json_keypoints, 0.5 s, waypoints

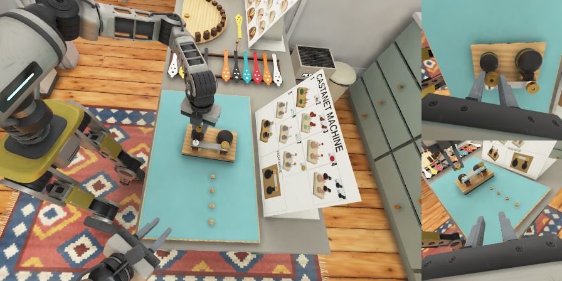R 446 -147 151, 28 77 -57, 94 -34 0, 29. L 440 186 118, 0 0 -100, 100 -9 0, 27. Base. Camera 538 -186 745, -7 47 -88, 95 29 8
{"right": {"points": [412.7, -239.2, 220.3, 423.4, -138.4, 151.5, 469.3, -155.2, 151.5]}, "left": {"points": [439.7, 185.4, 237.5, 463.2, 183.7, 117.5, 416.5, 187.9, 117.5]}, "base": [0.0, 0.0, 0.000]}

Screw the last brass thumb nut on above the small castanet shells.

{"left": {"points": [439.5, 158.4, 236.1, 457.9, 157.1, 116.1, 421.5, 160.4, 116.0]}}
